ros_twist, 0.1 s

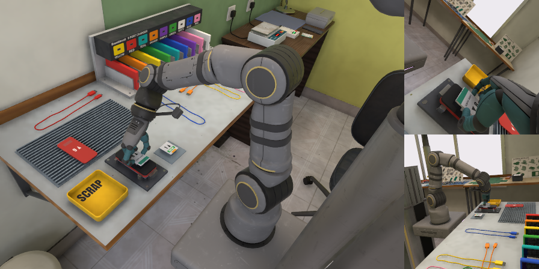R 374 82 41, -9 0 -100, 0 100 0, 17, tips 15 19 91, 17 59 91, 5 37 53. Base. Camera 10 416 586, 35 -65 -67, -82 -56 11

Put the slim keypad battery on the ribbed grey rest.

twist: {linear: {x: 0.000, y: 0.001, z: 0.011}, angular: {x: 0.00, y: 0.00, z: 0.00}}
gripper: {position: 0.001}
thumb: {thumb_x: 0.000, thumb_y: 0.000, thumb_z: 0.000}
index: {index_x: 0.000, index_y: 0.000, index_z: 0.000}
middle: {middle_x: 0.000, middle_y: 0.000, middle_z: 0.000}
cmd_vel: {linear: {x: 0.000, y: 0.000}, angular: {z: 0.00}}
